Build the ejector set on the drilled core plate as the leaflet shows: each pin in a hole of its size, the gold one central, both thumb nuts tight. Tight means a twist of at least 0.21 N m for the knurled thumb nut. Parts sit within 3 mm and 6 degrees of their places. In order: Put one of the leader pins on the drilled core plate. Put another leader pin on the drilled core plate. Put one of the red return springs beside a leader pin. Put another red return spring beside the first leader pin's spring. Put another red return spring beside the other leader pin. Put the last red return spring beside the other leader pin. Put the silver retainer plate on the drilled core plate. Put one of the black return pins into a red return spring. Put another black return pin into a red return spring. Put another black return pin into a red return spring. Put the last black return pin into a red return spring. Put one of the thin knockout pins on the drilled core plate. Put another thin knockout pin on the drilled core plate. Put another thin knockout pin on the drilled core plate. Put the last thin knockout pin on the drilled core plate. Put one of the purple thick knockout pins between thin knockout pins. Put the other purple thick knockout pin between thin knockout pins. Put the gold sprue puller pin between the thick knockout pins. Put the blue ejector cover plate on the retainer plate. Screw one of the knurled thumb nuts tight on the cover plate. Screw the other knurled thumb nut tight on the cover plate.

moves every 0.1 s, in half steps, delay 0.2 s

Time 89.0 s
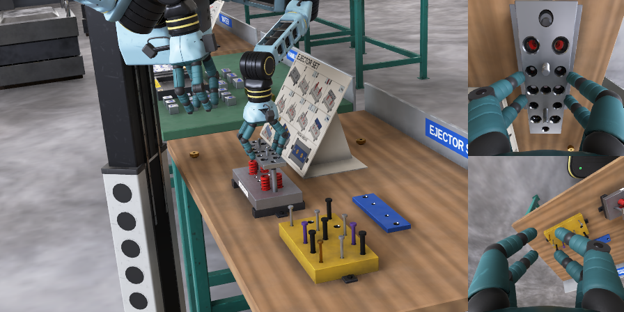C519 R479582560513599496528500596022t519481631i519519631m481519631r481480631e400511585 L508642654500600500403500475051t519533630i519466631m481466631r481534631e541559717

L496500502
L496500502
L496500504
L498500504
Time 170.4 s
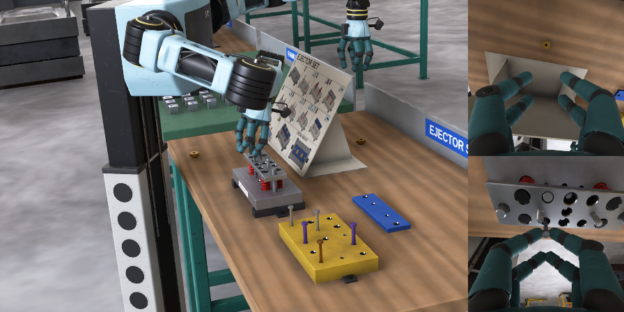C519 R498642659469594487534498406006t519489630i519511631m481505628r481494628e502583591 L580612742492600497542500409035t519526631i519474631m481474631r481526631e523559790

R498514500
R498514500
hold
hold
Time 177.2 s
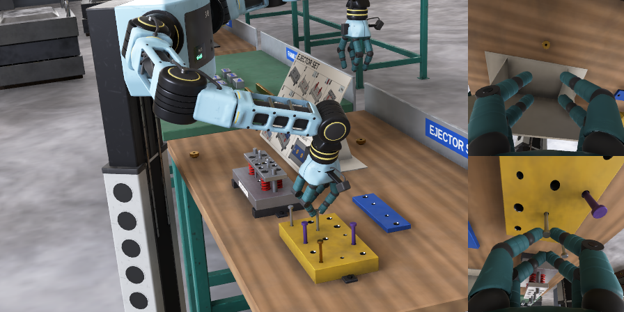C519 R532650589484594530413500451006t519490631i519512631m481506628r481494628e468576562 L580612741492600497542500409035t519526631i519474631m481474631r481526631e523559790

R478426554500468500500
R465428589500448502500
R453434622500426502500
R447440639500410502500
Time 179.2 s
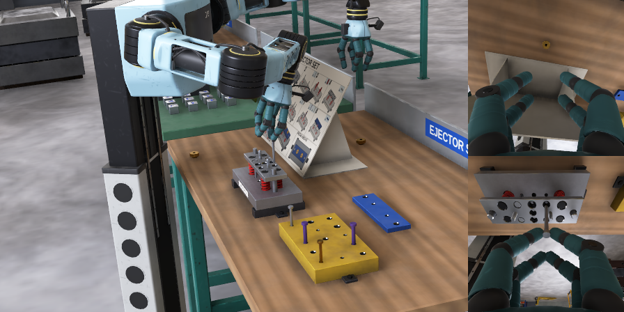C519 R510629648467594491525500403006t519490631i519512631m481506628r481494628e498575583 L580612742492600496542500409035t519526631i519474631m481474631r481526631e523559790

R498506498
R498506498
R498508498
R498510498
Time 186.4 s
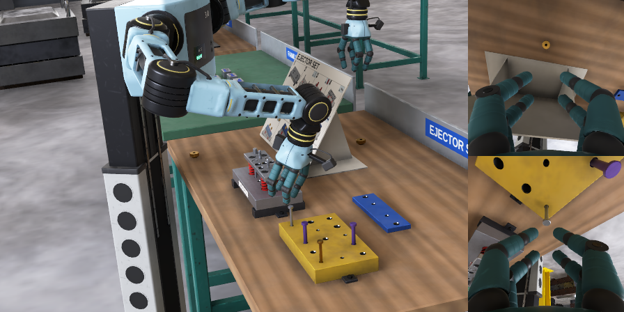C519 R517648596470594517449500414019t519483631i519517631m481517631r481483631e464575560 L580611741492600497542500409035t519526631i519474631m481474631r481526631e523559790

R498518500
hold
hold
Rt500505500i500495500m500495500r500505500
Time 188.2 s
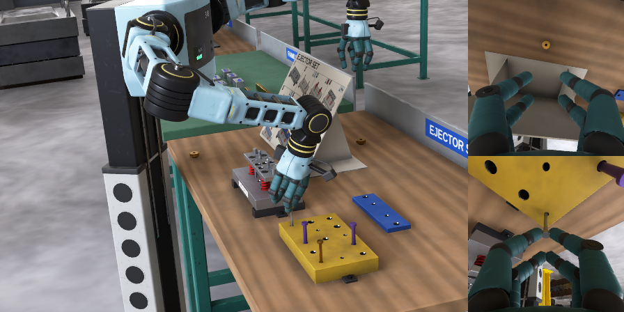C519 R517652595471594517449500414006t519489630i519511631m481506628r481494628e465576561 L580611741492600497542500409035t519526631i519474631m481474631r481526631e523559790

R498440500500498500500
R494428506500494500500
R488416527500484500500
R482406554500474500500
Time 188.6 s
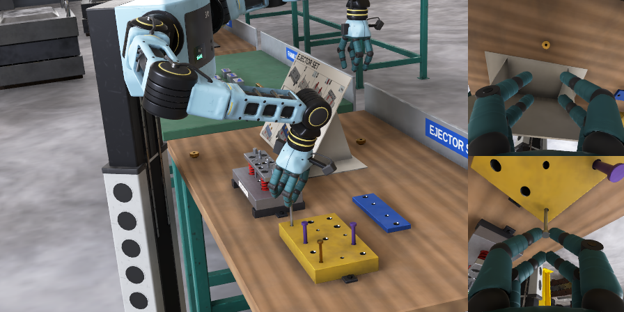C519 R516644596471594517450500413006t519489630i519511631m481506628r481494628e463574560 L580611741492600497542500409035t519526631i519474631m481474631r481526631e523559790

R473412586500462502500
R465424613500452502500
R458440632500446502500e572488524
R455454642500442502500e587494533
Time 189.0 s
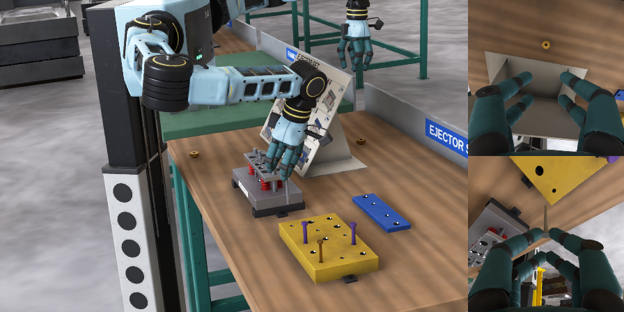C519 R514632604469594512463500407006t519489630i519511631m481506628r481494628e466571560 L580611741492600497542500409035t519526631i519474631m481474631r481526631e523559790

R453466644500444502500
R453478644502446502500
R456492636502454502500
R461506619502462502500
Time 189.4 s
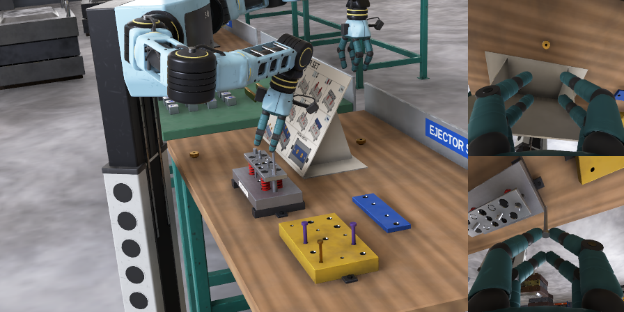C519 R506624630466594500497499400006t519489630i519511631m481506628r481494628e481570567 L580612741492600497542500409035t519526631i519474631m481474631r481526631e524559790

R471522587502474502500
R482532552502484500500
R490528523
hold
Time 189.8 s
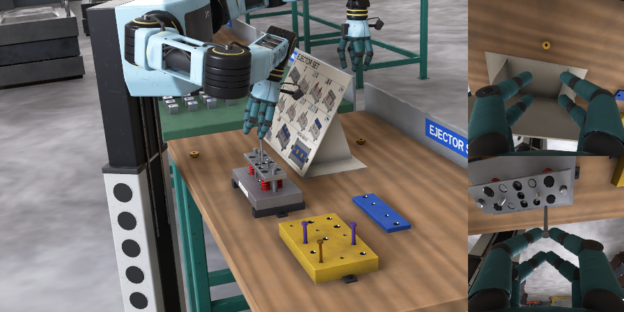C519 R502626645466594494514499401006t519489630i519511631m481506628r481494628e493573577 L580612742492600497542500409035t519526631i519474631m481474631r481526631e524559790

hold
R496502500502500500500
hold
hold
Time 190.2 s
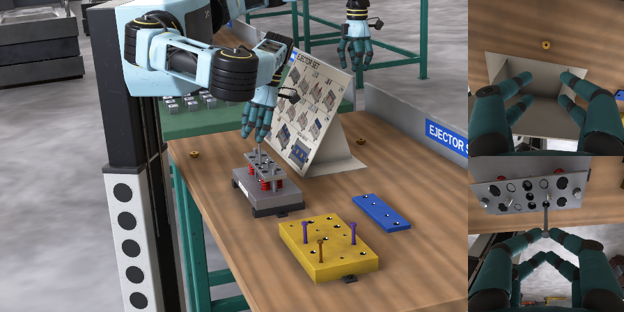C519 R501628647466594494516500401006t519489630i519511631m481506628r481494628e494574578 L580612741492600497542500409035t519526631i519474631m481474631r481526631e523559790

R498500498
R500504498
R500506496502500500500
R500508496
R498508496
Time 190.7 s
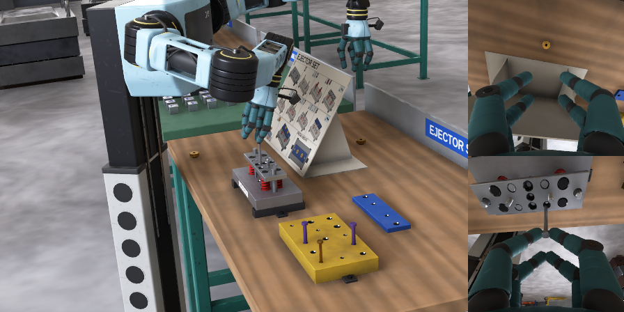C519 R502629647466594495516500401006t519489630i519511631m481506628r481494628e494575578 L580612742492600497542500409035t519526631i519474631m481474631r481526631e523559790

R498510498
R498510498
R498510498
R498508498
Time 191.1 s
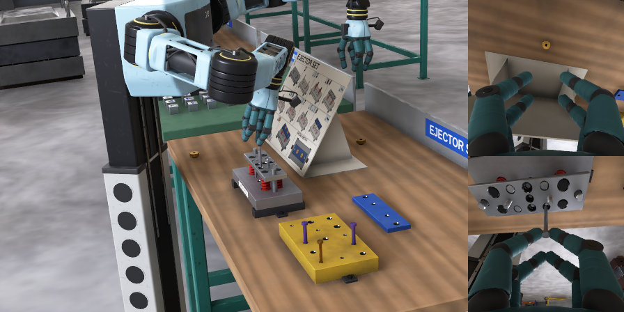C519 R502631646466594495516501401006t519489630i519511631m481506628r481494628e493576577 L580612742492600497542500409035t519526631i519474631m481474631r481526631e523559790

R498506498
R498508500
R498510500
R498512500
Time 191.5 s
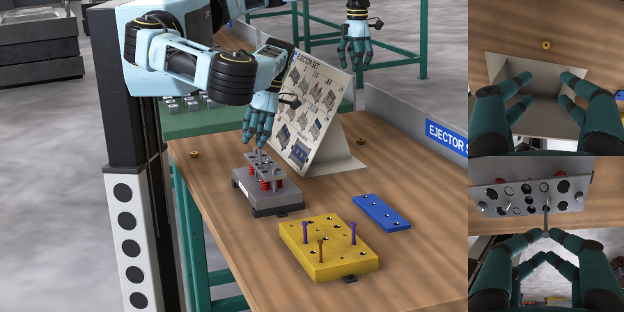C519 R502632646466594495516501401006t519489630i519511631m481506628r481494628e493576577 L580612742492600497542500409035t519526631i519474631m481474631r481526631e523559790

R496512498
R496512498
R496514498
R498514498
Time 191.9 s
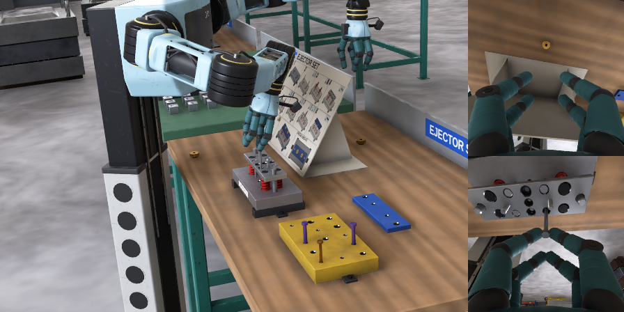C519 R502634646466594495516501401006t519489630i519511631m481506628r481494628e493577578 L580612742492600497542500409035t519526631i519474631m481474631r481526631e523559790

R498514498
R498514500
R498514500
R498514500
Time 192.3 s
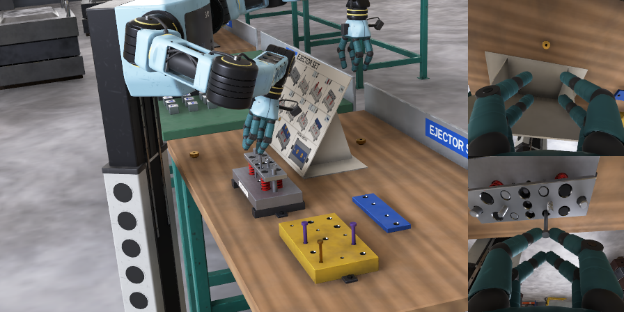C519 R502637646466594495516501401006t519489630i519511631m481506628r481494628e493578578 L580612742492600497542500409035t519526631i519474631m481474631r481526631e523559790

R498512498
R496512498
R498514498
R498514498
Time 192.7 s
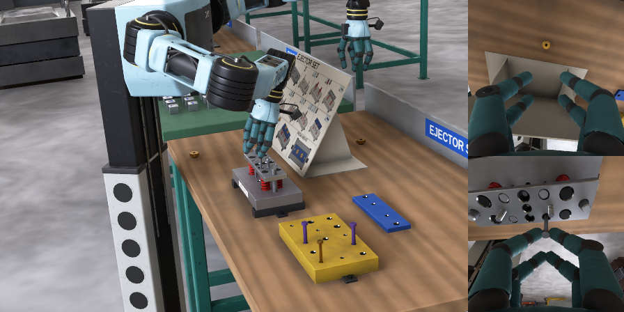C519 R502639646466594495516501401006t519489630i519511631m481506628r481494628e493579578 L580612742492600497542500409035t519526631i519474631m481474631r481526631e523559790

R498514500
R496512500
R496510500
hold
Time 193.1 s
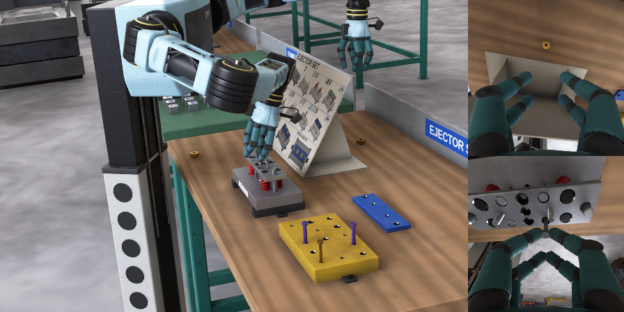C519 R502641646466594495516501401006t519489630i519511631m481506628r481494628e493580578 L580612742492600497542500409035t519526631i519474631m481474631r481526631e523559790

R498506498
R498508498
R498510498
R498512500
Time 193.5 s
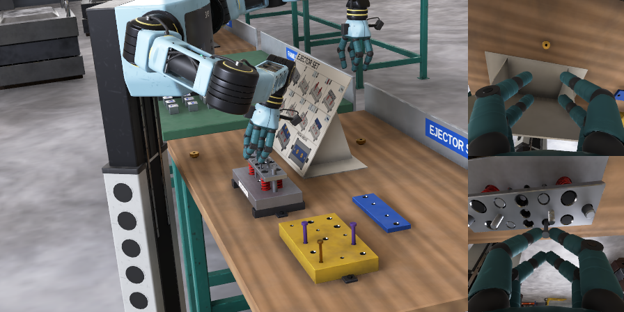C519 R502642646466594495516501401006t519489630i519511631m481506628r481494628e493581578 L580612742492600497542500409035t519526631i519474631m481474631r481526631e523559790

R498514500
R498512500
hold
hold
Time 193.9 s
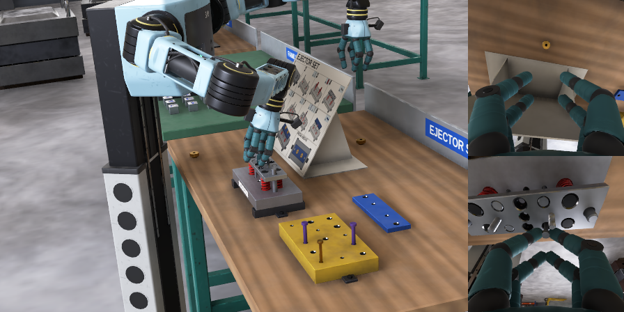C519 R502645646466594495516501401006t519489630i519511631m481506628r481494628e492582579 L580612741492600497542500409035t519526631i519474631m481474631r481526631e523559790

hold
hold
Rt500505498i500492497m500496498r500504498
Rt500499500i500499500m500501500r500501500
Rt500498500i500502500m500502500r500498500
Rt500497500i500503500m500503500r500497500
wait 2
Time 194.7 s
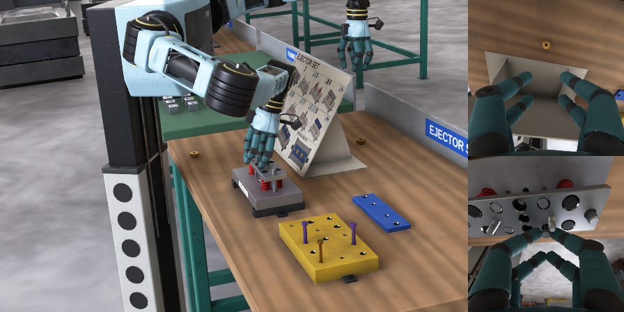C519 R502645646466594495516501401010t519487630i519513631m481508629r481493629e492582579 L580612742492600497542500409035t519526631i519474631m481474631r481526631e523559790

Ri500501500m500503501r500497501
Ri500501500m500505502r500495502
R498490496500502500500t500497501i500503500m500508502r500492502
R500472494500504500500i500503500
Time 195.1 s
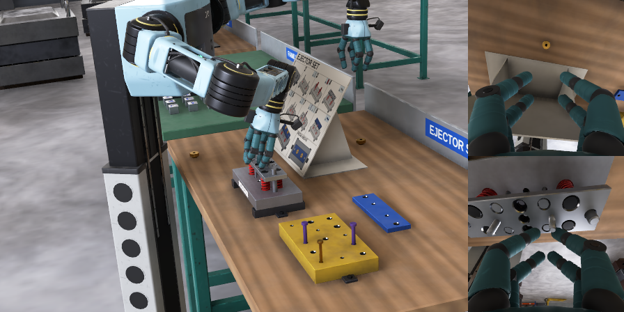C519 R502645647466594495516501401014t519485630i519515631m481510629r481490629e493582579 L580612742492600497542500409035t519526631i519474631m481474631r481526631e523559790

R510458477500514500500t500497500m500505501r500495501
R526454450500528500500
R546462416500546500500t500499500i500501500
R562474389500562500500
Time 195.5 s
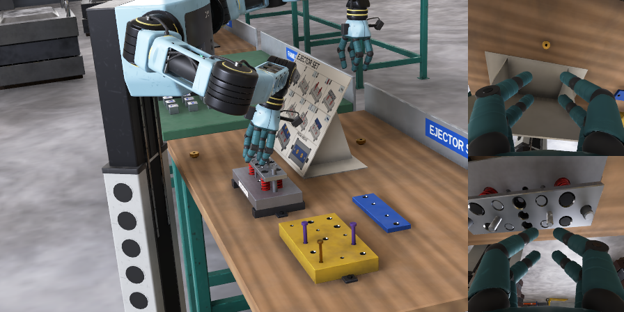C519 R503640644466594498510501400020t519482631i519518631m481517631r481483631e490579576 L580612742492600496542500409035t519526631i519474631m481474631r481526631e523559790

R572486374500576500500
R578494368500588500500r500499500e426476452
R582498365498594500500e437480463
R584500363498600500500e448482472
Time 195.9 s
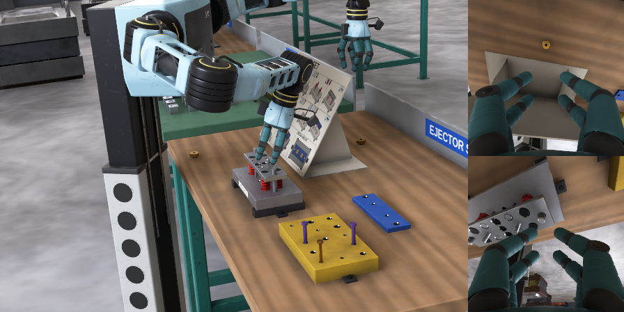C519 R513636628467594509477501403021t519481631i519518631m481518631r481482631e478575566 L580612741492600496542500409035t519526631i519474631m481474631r481526631e523559790

R586502363498600500500
R587502361498602500500
R587504359498600500500
R587508359498596500500
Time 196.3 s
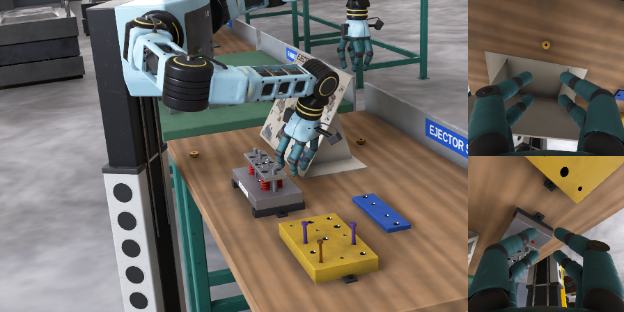C519 R527637606476594525429501430021t519481631i519518631m481518631r481481631e470573562 L580612741492600497542500409035t519526631i519474631m481474631r481526631e523559790

R585514361498588500500
R580522367496578498500
R566532391496562498500
R546540424496544498500
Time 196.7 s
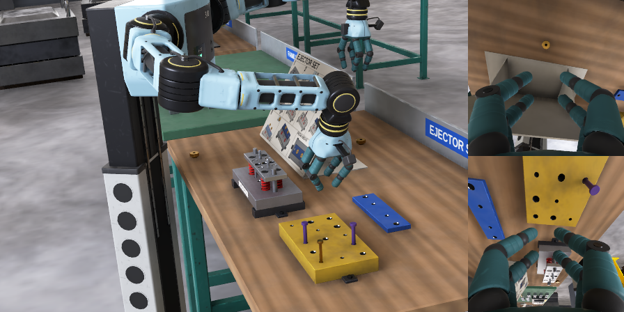C519 R542638583491593535403500475021t519481631i519518631m481518631r481481631e472573563 L580611741492600497542500409035t519526631i519474631m481474631r481526631e523559790

R527538458496526498500
hold
R504512494
hold
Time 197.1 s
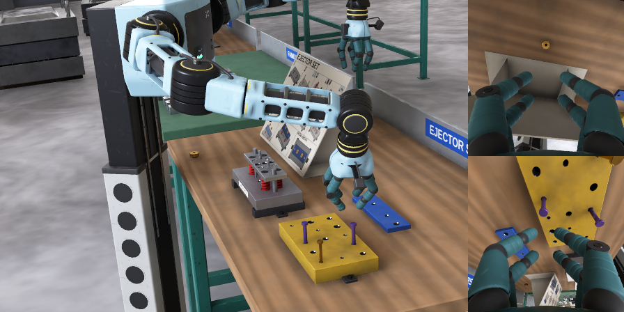C519 R550644571499594535400500500021t519481631i519518631m481518631r481481631e476576565 L580612741492600497542500409035t519526631i519474631m481474631r481526631e523559790

hold
R498500502500500500500
hold
R498500502
R498506500
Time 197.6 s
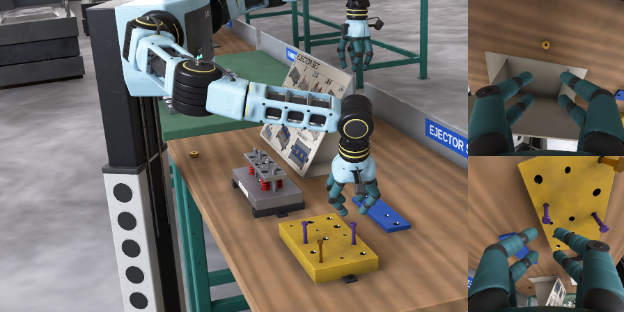C519 R550645570500594534400500501021t519481631i519518631m481518631r481481631e476576565 L580612741492600497542500409035t519526631i519474631m481474631r481526631e523559790

R498516500
R498526500
R498534500
R498534500
R496528500
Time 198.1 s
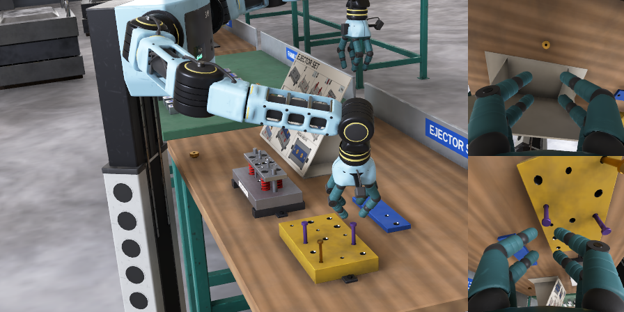C519 R550648570500594534400500501021t519481631i519518631m481518631r481481631e477578566 L580611741492600497542500409035t519526631i519474631m481474631r481526631e523559790

R498516502
hold
hold
Rt500505500i500495500m500495500r500504500
